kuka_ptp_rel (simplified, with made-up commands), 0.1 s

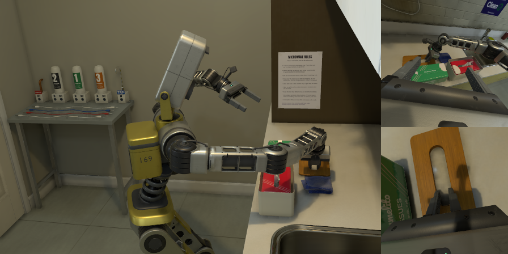R joints 83 13 -89 52 -80 59 -31, 620 -10 15, 21 45 -87, 91 -41 0, 20. L joints 107 68 -75 140 -97 49 39, 383 87 293, 62 -66 -42, -73 -68 0, 110. Torso joints 363. Base. Camera -122 -1470 881, 15 91 -38, 98 -19 -8

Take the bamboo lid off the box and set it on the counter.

R: PTP_REL {A1 0.02, A2 -0.03, A3 -0.03, A4 0.13, A5 -0.06, A6 -0.04, A7 0.18}
R: GRIP(31.6)
